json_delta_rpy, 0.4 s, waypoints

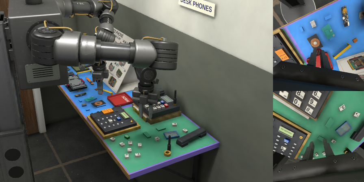R 455 -117 90, 0 0 -100, 82 -57 0, 31. L 320 208 74, 0 0 -100, 41 91 0, 14. Base. Camera 28 -1367 881, 26 85 -45, 96 -30 0

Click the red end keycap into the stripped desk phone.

{"right": {"position": {"x": 48.0, "y": -81.0, "z": -0.1}, "rotation": {"roll": 0.1, "pitch": -0.4, "yaw": -30.9}}, "left": {"position": {"x": 15.5, "y": -102.0, "z": 2.8}, "rotation": {"roll": 0.1, "pitch": 0.0, "yaw": -19.5}, "grip": 0.00}, "base": {"forward": -0.1, "left": 0.0, "turn_left": 0.0}}
